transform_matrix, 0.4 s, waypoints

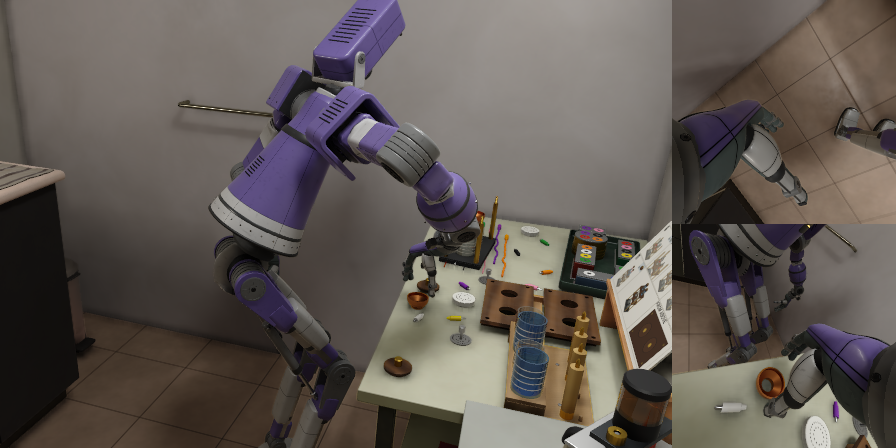R 203 -320 826, 0 0 -100, -12 99 0, 79, tips 15 -1 125, 23 94 126, 7 94 126, -10 40 66. L 17 365 485, -53 -61 -59, -30 -52 80, 96, tips 15 12 123, 21 -106 124, 4 -106 125, -13 -107 122. Base. Camera -553 -1482 1512, 38 85 -37, 92 -39 5
right matrix: -0.993 -0.119 -0.004 0.203 -0.118 0.993 -0.002 -0.320 0.004 -0.001 -1.000 0.826; gripper: 0.079; thumb: 0.015 -0.001 0.125; index: 0.023 0.094 0.126; middle: 0.007 0.094 0.126; ring: -0.010 0.040 0.066
left matrix: 0.792 -0.302 -0.530 0.017 -0.603 -0.520 -0.605 0.365 -0.093 0.799 -0.594 0.485; gripper: 0.096; thumb: 0.015 0.012 0.123; index: 0.021 -0.106 0.124; middle: 0.004 -0.106 0.125; ring: -0.013 -0.107 0.122
base: 0.000 0.000 0.000

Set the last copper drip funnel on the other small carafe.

right matrix: -0.993 -0.118 0.003 0.205 -0.118 0.993 0.003 -0.319 -0.004 0.003 -1.000 0.819; gripper: 0.074; thumb: 0.015 0.003 0.125; index: 0.023 0.091 0.126; middle: 0.007 0.089 0.126; ring: -0.010 0.041 0.065
